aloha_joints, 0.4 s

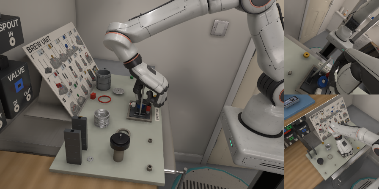R joints -9 32 88 -38 118 143, 517 63 909, 0 0 -100, -99 -10 0, 0, tips 24 56 153, 27 73 154, 9 62 100, -14 58 89, -30 56 80. Torso joints 478. Base. Camera 497 716 1342, 7 -86 -51, -98 -15 12
[-0.165, 0.567, 1.541, -0.662, 2.068, 2.497, 0.00, 0.024, 0.056, 0.153, 0.027, 0.073, 0.154, 0.009, 0.062, 0.100, -0.014, 0.058, 0.089, -0.030, 0.056, 0.080, 0.478, 0.000, 0.000, 0.000]

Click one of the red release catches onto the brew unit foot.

[-0.163, 0.585, 1.548, -0.643, 2.037, 2.507, 0.00, 0.029, 0.084, 0.138, 0.033, 0.048, 0.139, 0.009, 0.062, 0.093, -0.014, 0.059, 0.082, -0.030, 0.058, 0.075, 0.477, 0.000, 0.000, 0.000]
